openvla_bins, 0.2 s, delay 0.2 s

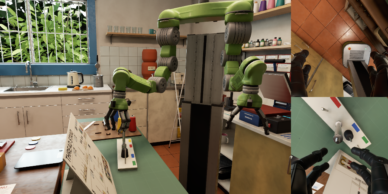R -141 152 955, -9 99 4, 85 10 -52, 49, tips 19 -32 147, 18 33 147, -18 32 146, -18 -32 146. L 432 130 832, -1 98 18, -88 -9 47, 126, tips 18 74 147, 18 -74 147, -18 -74 147, -18 74 147. Base. Camera 484, 1 -98 -18

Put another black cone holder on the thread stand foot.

92 131 157 125 158 136 99 128 128 128 128 128 128 128 128 128 128 128 128 128 128 128 128 128 128 255 128 128 128 128 128 128 128 128 128 128 128 128 128 128 128
